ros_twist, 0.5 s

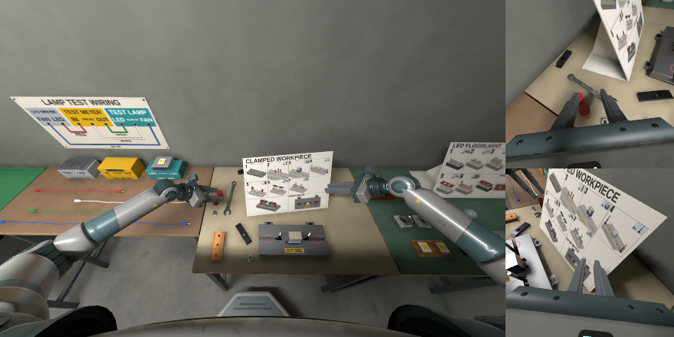R 573 -349 166, 46 55 -70, 77 -64 0, 20. L 589 168 93, 40 -56 -72, -81 -59 1, 52. Base. Head 0 48. Camera 133 -1 794, 67 0 -75, 0 -100 0

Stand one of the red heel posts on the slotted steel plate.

right_twist: {linear: {x: 0.000, y: 0.000, z: 0.000}, angular: {x: 0.00, y: 0.00, z: 0.00}}
right_gripper: {position: 0.020}
left_twist: {linear: {x: 0.027, y: 0.028, z: -0.026}, angular: {x: -0.01, y: 0.00, z: 0.19}}
left_gripper: {position: 0.052}
cmd_vel: {linear: {x: 0.000, y: 0.000}, angular: {z: 0.000}}
head: {pan: 0.00, tilt: 0.00}
